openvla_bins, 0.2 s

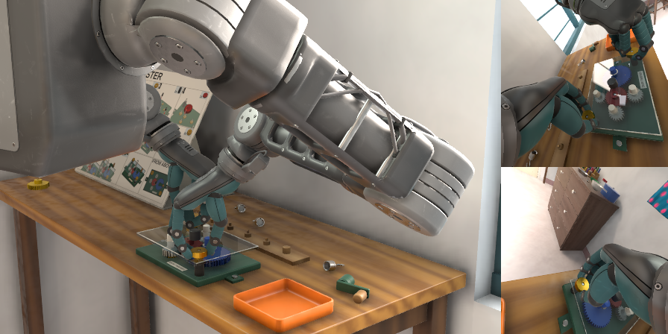R -82 132 1206, 1 97 23, -100 -2 10, 16, tips 7 31 123, 25 63 125, 6 63 125, -10 42 57. L -106 86 1382, 1 97 25, -94 -8 33, 17, tips 25 -31 123, 25 -65 126, 5 -61 124, -10 -42 56. Base. Camera 1278, -1 -97 -24

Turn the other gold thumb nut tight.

128 128 128 128 180 141 1 129 128 127 128 128 128 128 128 128 127 129 127 129 127 127 127 180 142 2 127 128 128 128 128 128 128 127 128 128 128 128 128 128 128
